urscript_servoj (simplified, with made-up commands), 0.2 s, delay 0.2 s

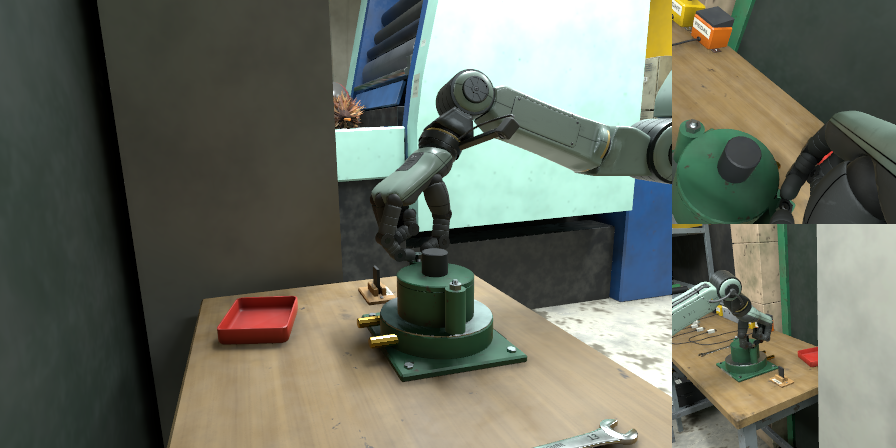R joints 5 21 92 17 -80 -16, 696 35 914, -3 10 -99, 96 27 0, 5, tips 23 38 128, 24 70 131, 8 54 76, -13 51 67. Torso joints 693. Camera 896 643 1110, -14 -97 -21, -99 15 -5
servoj([0.0797, 0.3723, 1.6010, 0.2971, -1.3929, -0.2786])
rq_move(245)
set_thumb([0.023, 0.038, 0.128])
set_index([0.024, 0.070, 0.131])
set_middle([0.008, 0.054, 0.076])
set_ring([-0.013, 0.051, 0.067])
set_torso([0.693])

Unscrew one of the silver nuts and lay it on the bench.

servoj([-0.0538, 0.3085, 1.6924, -0.1236, -1.3561, 0.3557])
rq_move(234)
set_thumb([0.023, 0.037, 0.128])
set_index([0.024, 0.076, 0.131])
set_middle([0.008, 0.054, 0.086])
set_ring([-0.013, 0.049, 0.077])
